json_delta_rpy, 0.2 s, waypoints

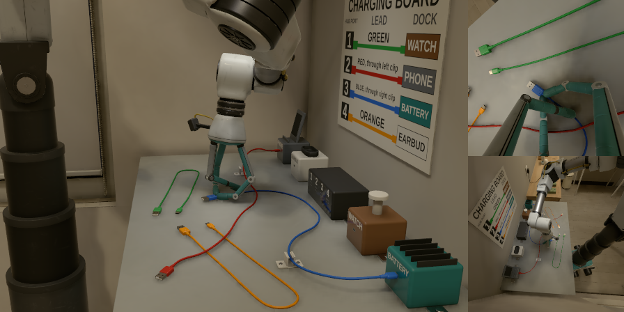R 356 -131 -19, -16 -4 -99, 95 25 -17, 31, tips 0 53 154, 6 -2 167, -5 -3 168. Base. Camera -8 -1017 362, 40 88 -27, 91 -41 0

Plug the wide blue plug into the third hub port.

{"arm": {"position": {"x": -0.5, "y": -0.3, "z": 9.4}, "grip": 0.20, "thumb": {"thumb_x": 0.0, "thumb_y": 0.4, "thumb_z": 0.3}, "index": {"index_x": -15.4, "index_y": -2.3, "index_z": -8.6}, "middle": {"middle_x": 14.3, "middle_y": 0.4, "middle_z": -7.2}}, "base": {"forward": 0.1, "left": -0.2, "turn_left": 0.0}}
